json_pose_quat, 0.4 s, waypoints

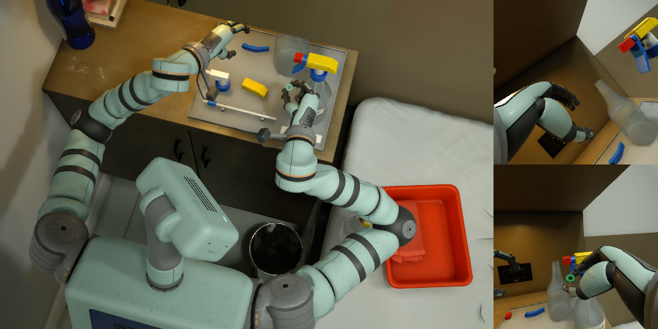R 579 -132 1012, 65 56 -52, 76 -54 36, 3, tips 14 28 104, 13 50 105, 6 38 53. L 672 6 989, 50 -33 -80, -77 27 -58, 44, tips 12 -11 105, 17 -68 105, 3 -68 105. Base. Camera 0 -189 2150, 33 8 -94, 26 -97 0
{"right": {"position": [0.579, -0.132, 1.012], "rotation": [0.067, -0.731, -0.474, -0.487], "gripper": 0.003, "thumb": [0.014, 0.028, 0.104], "index": [0.013, 0.050, 0.105], "middle": [0.006, 0.038, 0.053]}, "left": {"position": [0.672, 0.006, 0.989], "rotation": [0.119, -0.531, 0.787, -0.290], "gripper": 0.044, "thumb": [0.012, -0.011, 0.105], "index": [0.017, -0.068, 0.105], "middle": [0.003, -0.068, 0.105]}, "base": [0.000, 0.000, 0.000]}

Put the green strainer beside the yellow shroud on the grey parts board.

{"right": {"position": [0.629, -0.039, 0.907], "rotation": [0.102, -0.791, -0.443, -0.409], "gripper": 0.000, "thumb": [0.015, 0.038, 0.101], "index": [0.015, 0.041, 0.102]}, "left": {"position": [0.671, 0.006, 0.989], "rotation": [0.119, -0.530, 0.787, -0.291], "gripper": 0.045}}
